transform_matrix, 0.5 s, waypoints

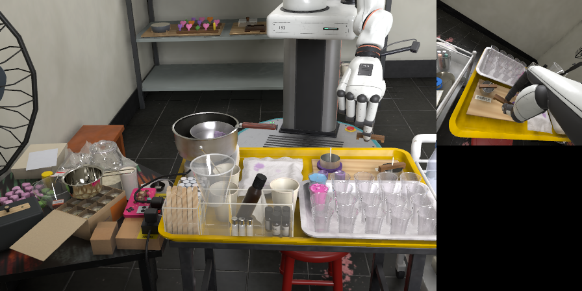R 576 257 111, 3 2 -100, 100 -8 3, 0, tips 21 52 175, 23 82 177, 9 64 89, -14 61 79, -31 60 72. Base. Camera 1780 273 661, -84 -31 -44, -32 95 -5
matrix: 0.080 0.996 0.029 0.576 0.997 -0.081 0.017 0.257 0.020 0.027 -0.999 0.111; gripper: 0.000; thumb: 0.021 0.052 0.175; index: 0.023 0.082 0.177; middle: 0.009 0.064 0.089; ring: -0.014 0.061 0.079; little: -0.031 0.060 0.072
base: 0.000 0.000 0.000

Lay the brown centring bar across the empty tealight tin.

matrix: 0.643 0.765 0.026 0.592 0.766 -0.643 -0.015 0.207 0.005 0.029 -1.000 0.110; gripper: 0.001; thumb: 0.022 0.058 0.174; index: 0.024 0.075 0.175; middle: 0.009 0.063 0.089; ring: -0.014 0.062 0.079; little: -0.030 0.059 0.073
